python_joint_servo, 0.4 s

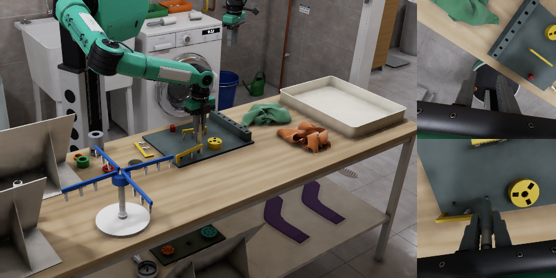R joints 79 32 -102 91 -101 72 -94, 599 -150 120, 0 0 -100, 41 91 0, 19. L joints 91 44 -84 110 92 -95 65, 548 189 358, 0 0 -100, -1 -100 0, 31. Torso joints 764. Base. Camera 1459 -1650 1017, -42 77 -48, 87 50 4
right.servo_j([1.370, 0.566, -1.788, 1.593, -1.763, 1.255, -1.642])
right.gripper.move(0.019)
left.servo_j([1.587, 0.774, -1.470, 1.913, 1.614, -1.667, 1.133])
left.gripper.move(0.031)
torso.move(0.764)
base.move(0.000, 0.000, 0.000)

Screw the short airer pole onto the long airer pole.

right.servo_j([1.424, 0.630, -1.784, 1.644, -1.724, 1.285, -1.660])
right.gripper.move(0.000)
left.servo_j([1.585, 0.774, -1.471, 1.915, 1.612, -1.665, 1.134])
torso.move(0.765)
